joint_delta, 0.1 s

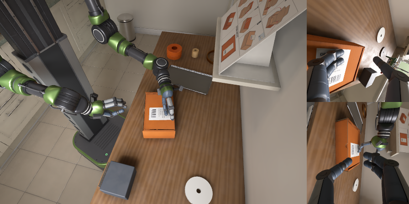R joints -12 -23 113 20 -70 -43, 418 -30 166, 57 73 -37, 25 27 93, 27, tips 0 -22 145, 12 21 147, -12 21 147. L joints 1 3 76 89 -46 83, 612 82 119, 47 -47 -75, 52 -53 67, 70, tips 0 46 146, 12 -41 147, -12 -42 147. Torso joints 819. Base. Camera 812 -320 812, -36 49 -80, 84 54 -4

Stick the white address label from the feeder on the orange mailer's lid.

R500501499500500500499t500500500i500500500m500500500 L541476518500459490510t500500499i500488500m500490500
